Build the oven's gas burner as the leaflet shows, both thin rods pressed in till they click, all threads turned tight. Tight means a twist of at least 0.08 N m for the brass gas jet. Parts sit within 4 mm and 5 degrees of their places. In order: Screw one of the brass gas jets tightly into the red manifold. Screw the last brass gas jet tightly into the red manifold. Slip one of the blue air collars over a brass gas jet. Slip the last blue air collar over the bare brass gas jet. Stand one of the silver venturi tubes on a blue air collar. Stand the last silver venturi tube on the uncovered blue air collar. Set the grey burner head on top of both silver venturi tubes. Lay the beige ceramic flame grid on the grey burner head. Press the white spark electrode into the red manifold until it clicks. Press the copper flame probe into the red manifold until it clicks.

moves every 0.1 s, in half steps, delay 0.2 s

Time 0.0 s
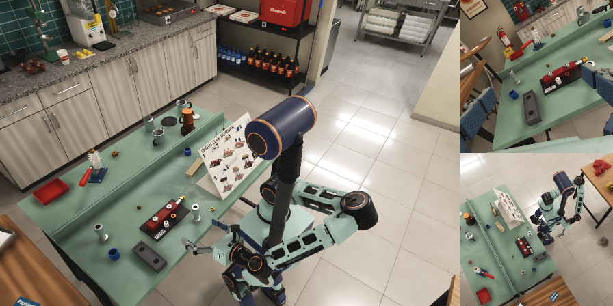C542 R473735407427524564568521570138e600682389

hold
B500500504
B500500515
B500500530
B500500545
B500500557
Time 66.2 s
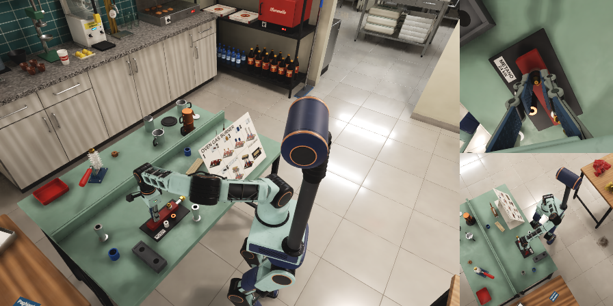C542 R416782457499600500444500583016e482680406

R502500500498610500500e495532478
R502500500498604498500
R502500500498564498500
R502500500500524500500
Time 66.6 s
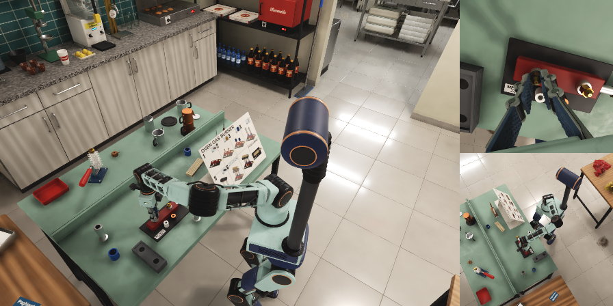C542 R416782457499600500523500597016e481687401

hold
hold
R500500502500502500516
hold
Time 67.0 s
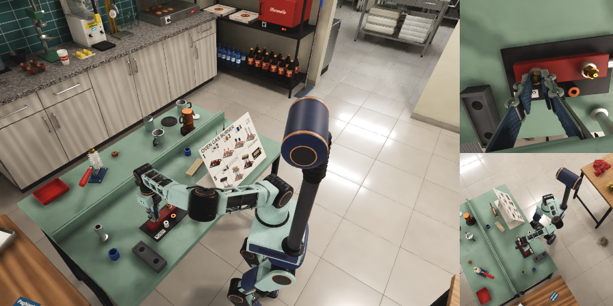C542 R417782456499600500549500587017e480689400

hold
hold
hold
hold
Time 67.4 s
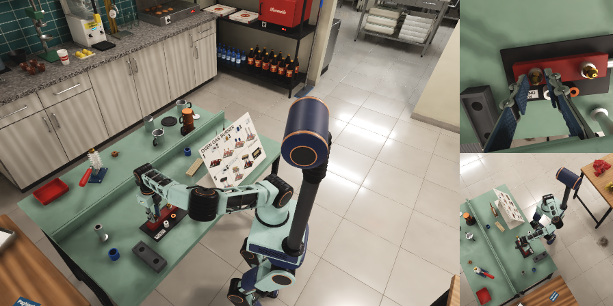C542 R417782457499600500550500587033e480689400

R500494498
R500486498
R500472500
R497460496500498502510
R483456476506488511500
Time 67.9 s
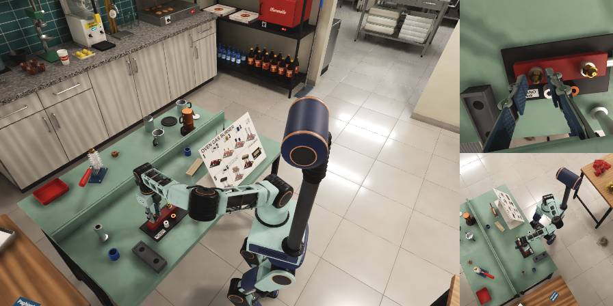C542 R417781456499600500550500587033e481688400

R463462451511478523520e546484455
R448478428515466534500e561488441
R439492420516460542510e567486442
R438500416512456547500e564480455
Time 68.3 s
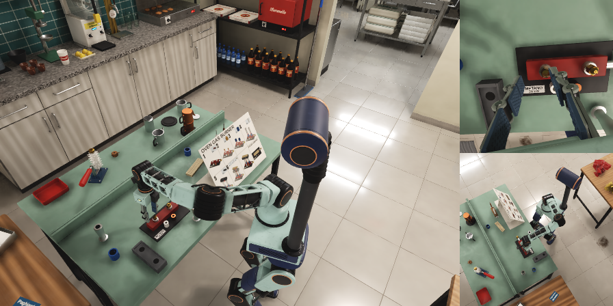C542 R413772451490599504542501591053e487684395

R441506421508456547500e549476475
R444510431504462546500e531476492
R451514438501468540500e512486500
R454520444501470534500e498504498
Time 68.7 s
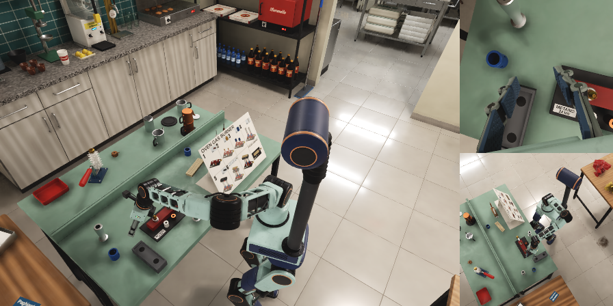C542 R401772436461592505515501599063e499680386

R457526449500474528500e485528492
R463530465497482523500
R473528479496488515500
R485522492
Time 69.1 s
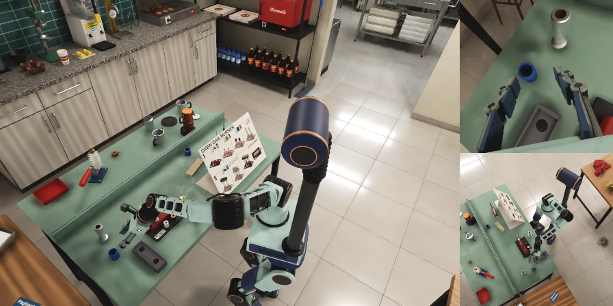C542 R389776421436576493488500599063e500681385

R492514497
R496506499
hold
hold
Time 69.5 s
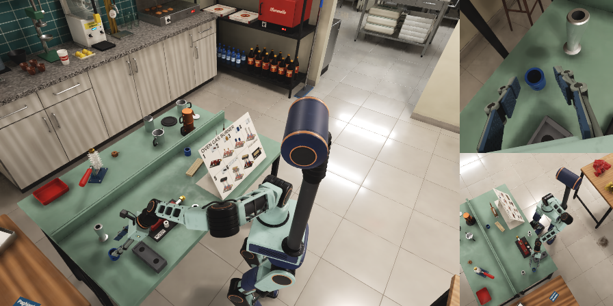C542 R385781418431572488483500599063e496687384

hold
R498510498
R493520493
R488530489502500502500
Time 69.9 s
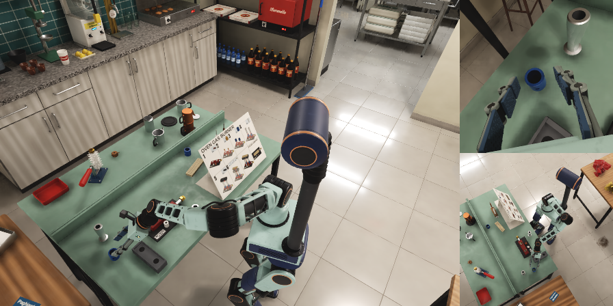C542 R385781418431572488483500599063e496687384

R486536490
R485538492e485540492
R485532496
R490524497
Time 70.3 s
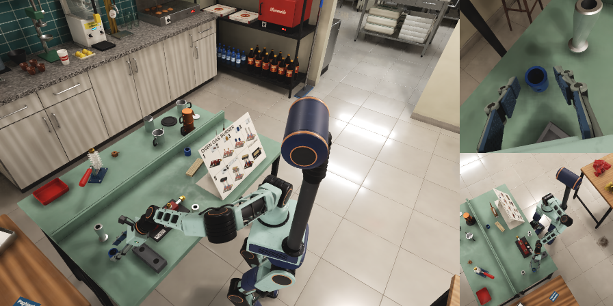C542 R382788416431571489483499599063e494692382

R494518499
R496510499
hold
hold
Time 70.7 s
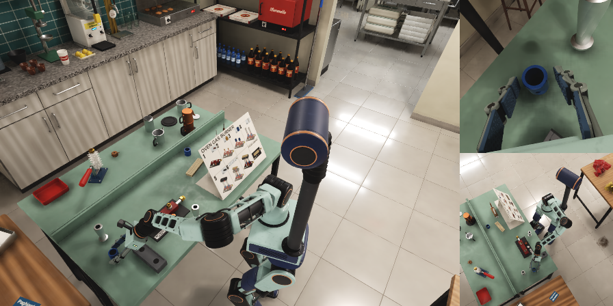C542 R380793416431571489483499599063e492698382

R500500500500500500460
R500500500500500500460
R500500500500500500460
R500500500500500500460
R500500500500500500460
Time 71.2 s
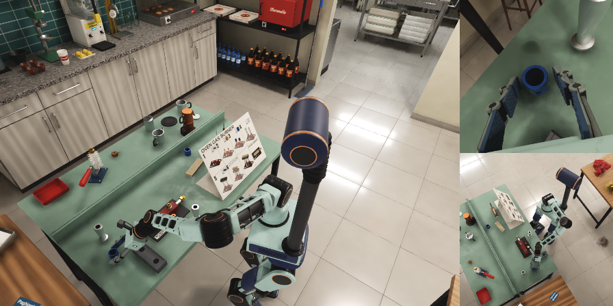C542 R380793416431571489483499599055e491698382

R500500500500500500490
R500500500500500500490
R500500500500500500490
hold
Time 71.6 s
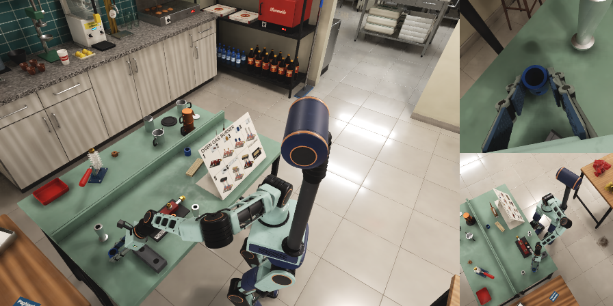C542 R380793416431571489483499599039e491698382

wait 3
R500494500
R500488502
R503476504
R507462509500504500500
R528450528500510500500e526460498
R547446550500516500500e536452497
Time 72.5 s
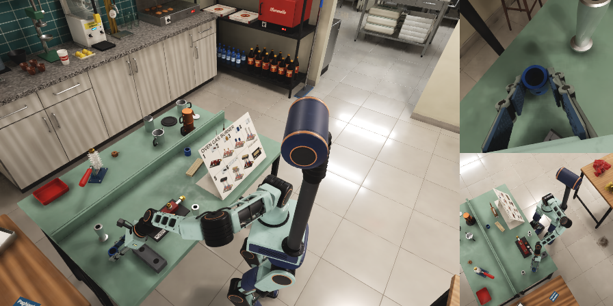C542 R380791416431571489483499599039e492696382

R561448564500520500500e540448499
R569452573500524500500e544448500
R573458577500526500500
R573462579502528500500
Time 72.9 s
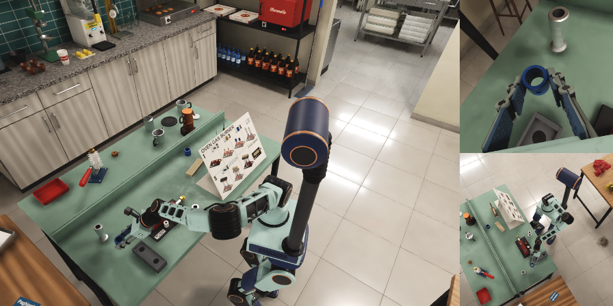C542 R389780425430571496494499600039e499686382

R574468581502528500500
R573474577502526500500e534472501
R566484570502520500500
R554494559502516500500
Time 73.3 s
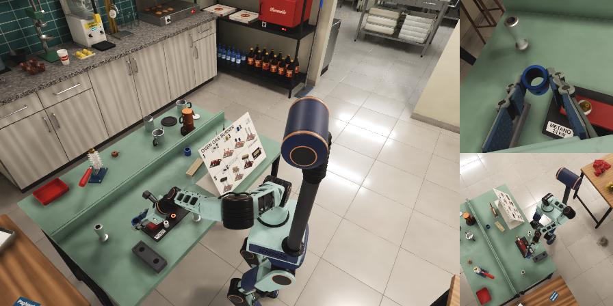C542 R403772440430571508511499599039e508675383

R538508543500512500500
R522516525
R507516509
R502512502502502500500
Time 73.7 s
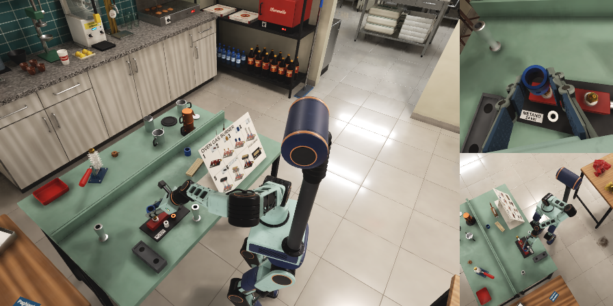C542 R417769455432570519526499597039e511674383

R500506500
R500502500
hold
hold
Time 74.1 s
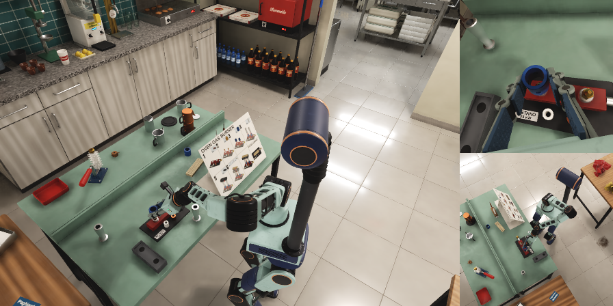C542 R418772456432570520527498596039e510677381

R500510500498500500500
R498520500
R498528500
R500532500
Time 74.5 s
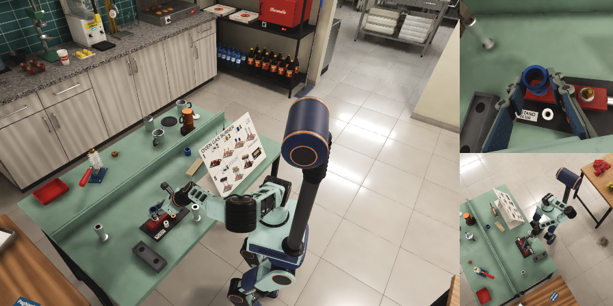C542 R418774456432570520527499596039e509677381

R500532500
R500532500
R500526500
R500518500
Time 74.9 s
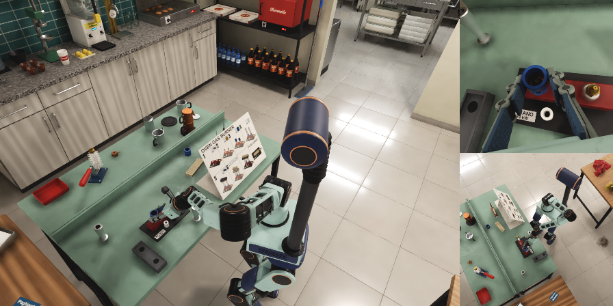C542 R418780456432570520527499596039e505684379

R500508500
hold
hold
R500502500498500500517
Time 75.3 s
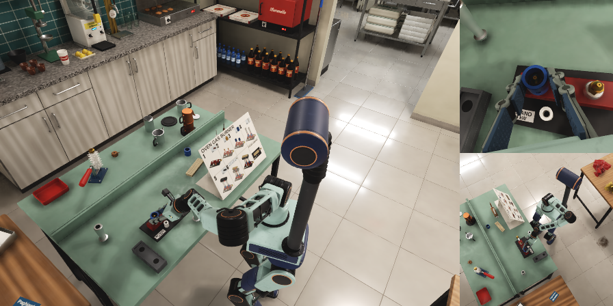C542 R418783456432570520527499596039e504688378

hold
hold
hold
hold
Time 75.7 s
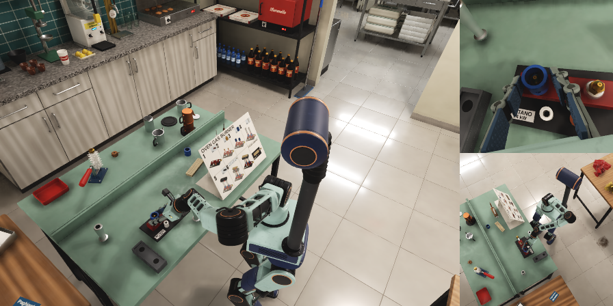C542 R418784456432570519527500596055e503688378

hold
R504492499
R508484497e516490496
R516466496
R522448499
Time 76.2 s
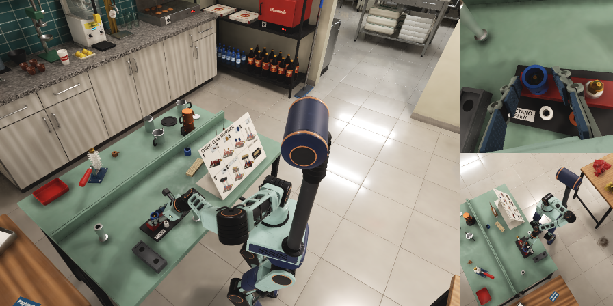C542 R418783456432570519527500596056e504687378

R527438523500506500500
R529436551500514498500
R528436573499518496500e520422556
R528438587499522496503
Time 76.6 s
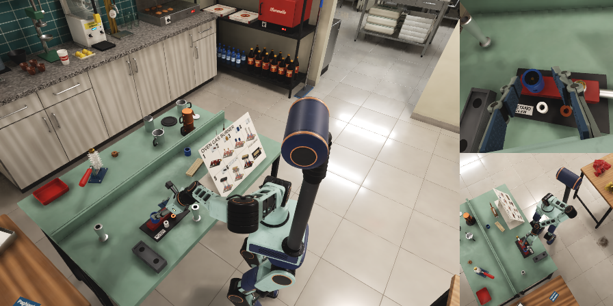C542 R423771459432570521530500595056e511677381

R527442593499524496500
R525444595497526496500e520424586
R522450588497526496500e524434584
R519454580497524496500e519454566
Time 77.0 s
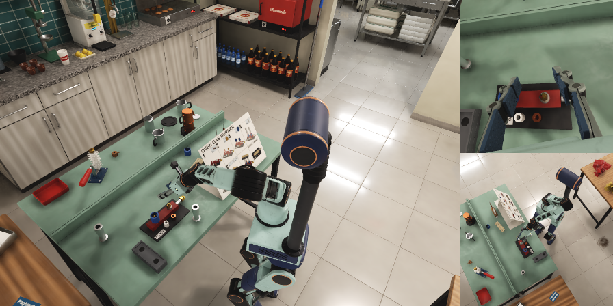C542 R429760475438573530543499590059e515660395

R519454580499524496500e499488524
R520454584499526496503e472522484
R522452588497528496500e448538471
R525450595497530496504e437542480
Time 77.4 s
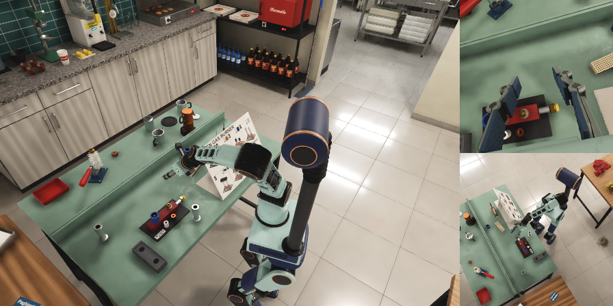C542 R434748496448575540561500580059e518650408

R525448597497530496500e436536501
R525448595495528497500
R525448595495528497500
R525448595497526496500
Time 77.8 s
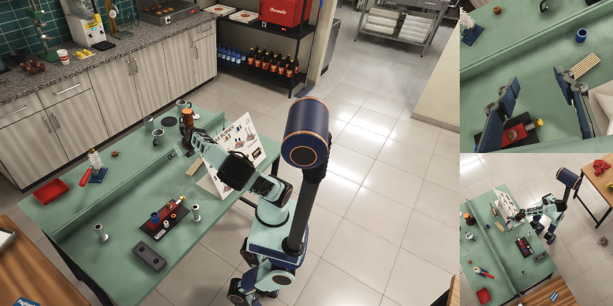C542 R440737516460578548577500564064e506658406

R522450590498522498500
R522452584498520498500
R519462568498514500500
R513470551500510500500
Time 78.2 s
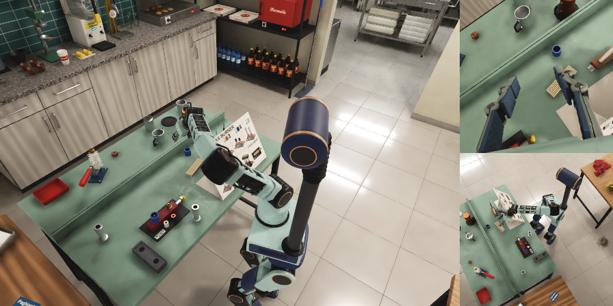C542 R445726536471580552587500549064e494661415

R511478533
R504488518502504500500
R501496508500502500500
hold
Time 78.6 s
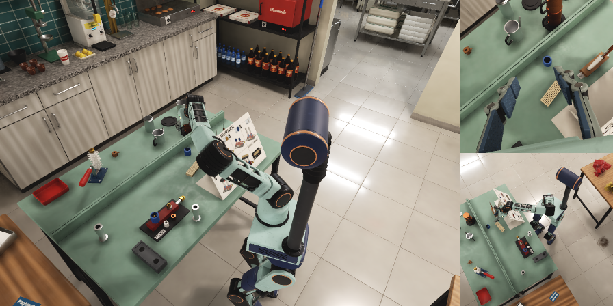C542 R448720546475581553590500543064e489662424

hold
hold
R500506502500498500500
R499514508500494500500
R501532522500486500500
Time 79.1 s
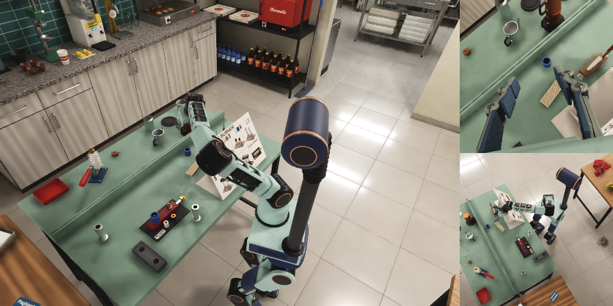C542 R448719547475581553590500543064e489662425

R503550534500476500500
R502564544498466498500
R502568546498460498500
R502564544498458498500
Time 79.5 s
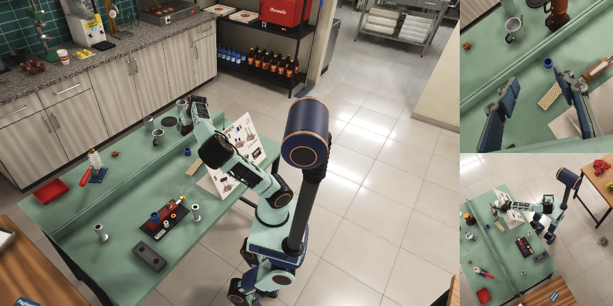C542 R448726551470581550585500552064e491658432

R503556538500458498500e511494595
R501554538500458498500e500510591
R501558540498456498500e493522596
R504564544498452498500e488536605
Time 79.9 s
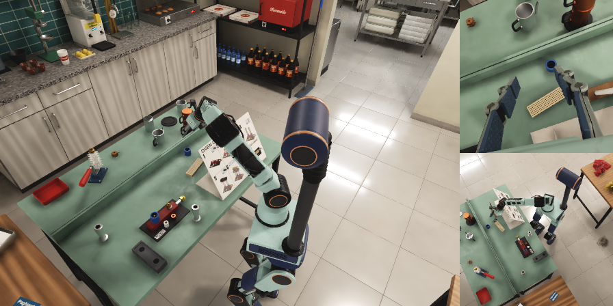C542 R448740560458583537566500575064e495653453

R502568546500448498500e485550609
R501576548500444498500e484568617
R501586552499442496500
R501590552499446496500
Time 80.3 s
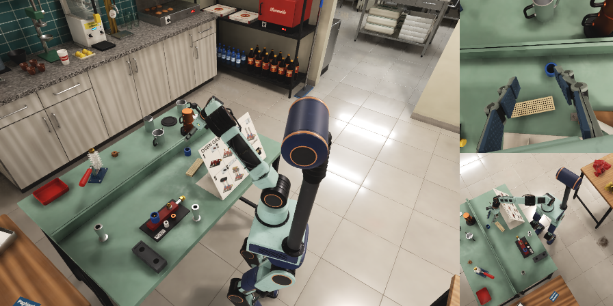C542 R449753570449584519535500594064e492661475

R498586545500452498500
R494572529500464500500
R490558517502478500500
R489536508502490500500
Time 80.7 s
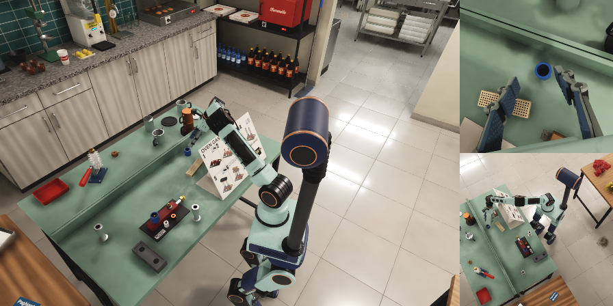C542 R448772580448585497495500600064e492681500

R492518501
R496506499
hold
R500500500
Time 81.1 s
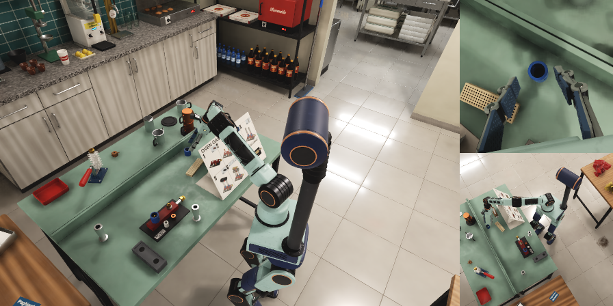C542 R447780583448585492485500599064e492689507

hold
R500502500
R496510501
R490522501
R484532504
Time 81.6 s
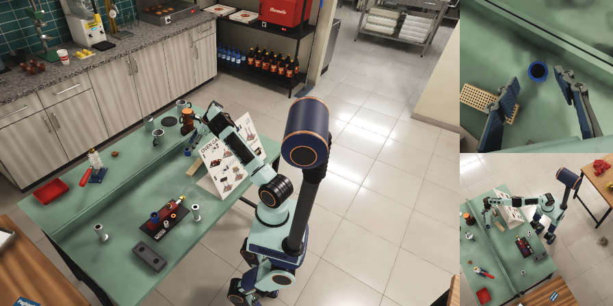C542 R446781583448585492485500599064e492689507

R482536502
R484536500e488528504
R486532498
R488524498
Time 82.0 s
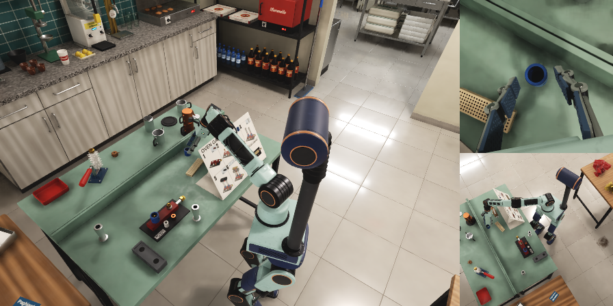C542 R443787583449585492485500599064e491693508

R492516499
R496508501
hold
hold
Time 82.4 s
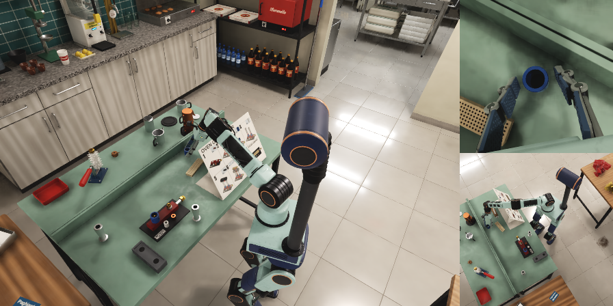C542 R441792583448585492485500599064e489697509

R500500500500500500460
R500500500500500500460
R500502500500500500460
R500502500500500500460
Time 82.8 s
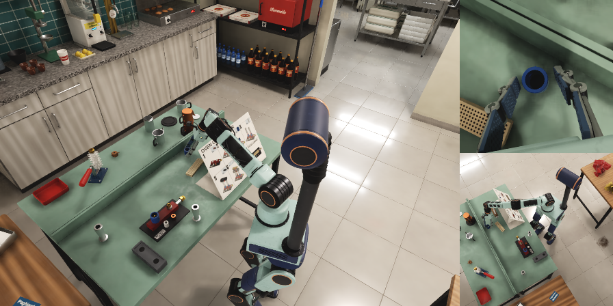C542 R441793583448585492485500599058e489698509

R500500500500500500460
hold
hold
hold
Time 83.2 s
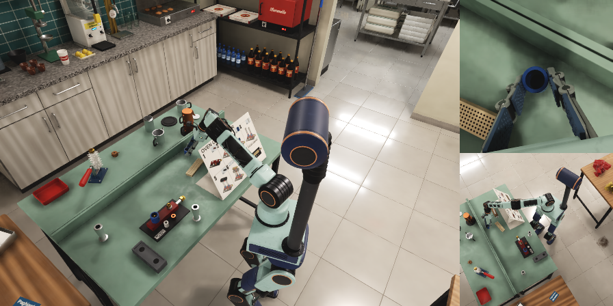C542 R441793583448585492485500599039e489698509

R500496500
R500488500
R500472498
R499456496
R500432488
R499414476
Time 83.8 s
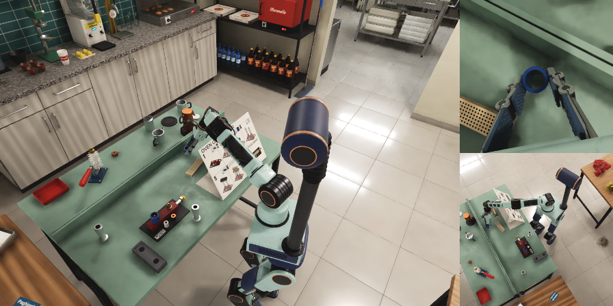C542 R441789583448585492485500599039e489696508

R496406456500498500500e495434450
R494412438
R492422424
R492432412
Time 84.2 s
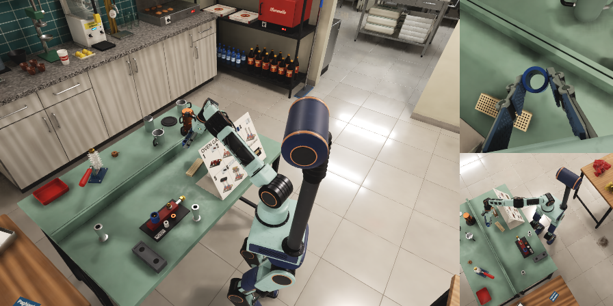C542 R440771576448585493485499599039e489684500

R493444404498498498500
R492454400
R490462394e516442413
R489470390500498498500e520448412
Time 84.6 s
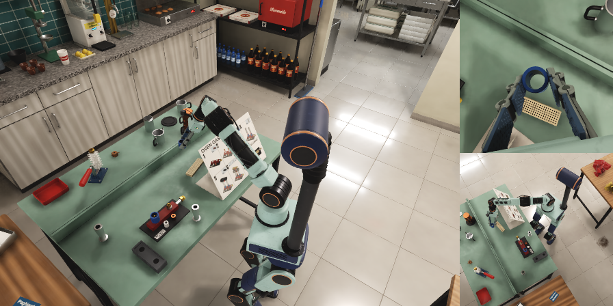C542 R439758559448585492485499599039e491667484

R489478388
R491484390498498498500
R491490390498498498500
R489496388
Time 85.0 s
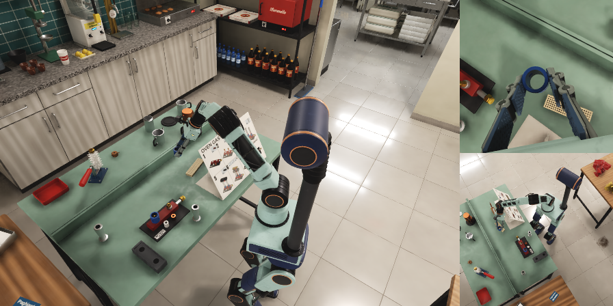C542 R436751532449585492484499599039e496655465

R489502388
R489508390e546474451
R489516390e541480458
R489524390498498498500
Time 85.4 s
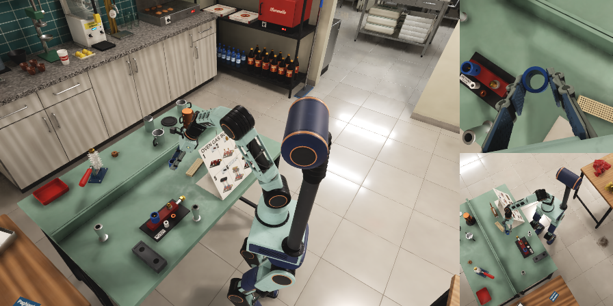C542 R434751508449586492483500599039e507646451

R492536396
R491546406
R494556424500498500500
R496560444
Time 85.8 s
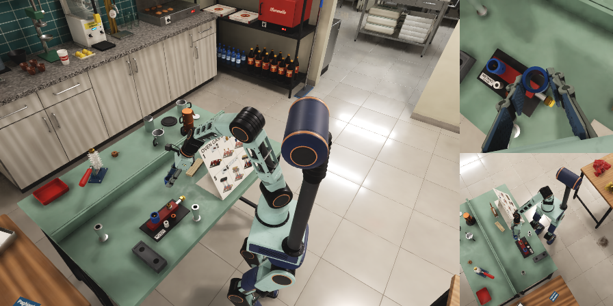C542 R432757485450586491483500598039e515642443

R498554470
R498542488
R499526496
R500514500
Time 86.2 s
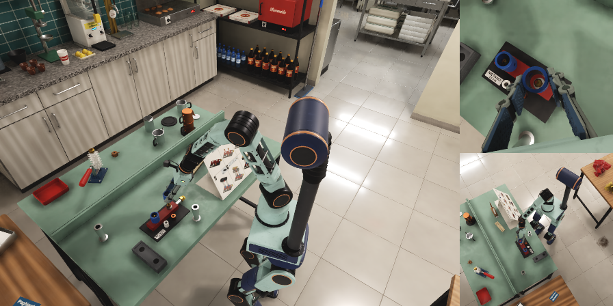C542 R431769475450586491482500598039e511644441

hold
hold
hold
R502510498501500504500
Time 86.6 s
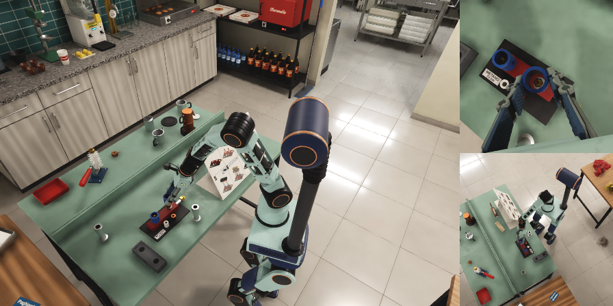C542 R431772475450586491482500598039e508646441

R501522496499500506500
R502530500
R500532500500500502500e469518494
R502532500
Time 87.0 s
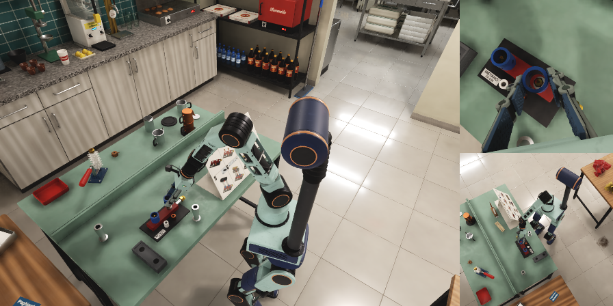C542 R431774474448585490482500598039e506646442

R502530498
R500526500
R500520500
hold
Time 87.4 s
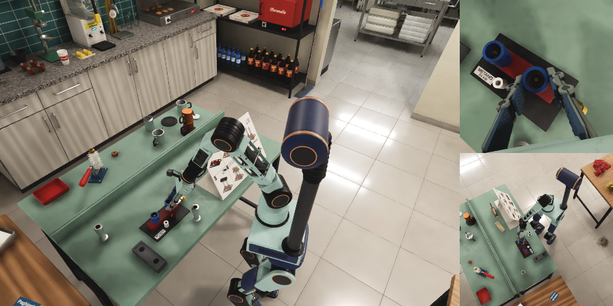C542 R431782474447584491482499598039e500650441

hold
R500502500500500500517
hold
hold
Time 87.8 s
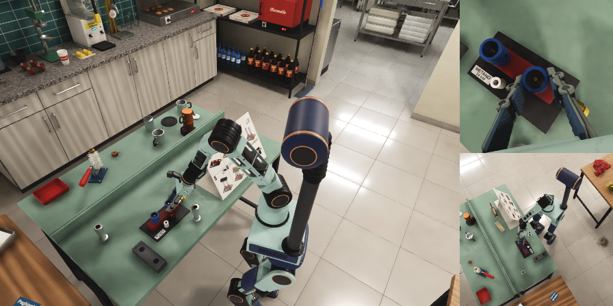C542 R431783474447584490482500598039e497652441

hold
hold
hold
R504494499
R508484501
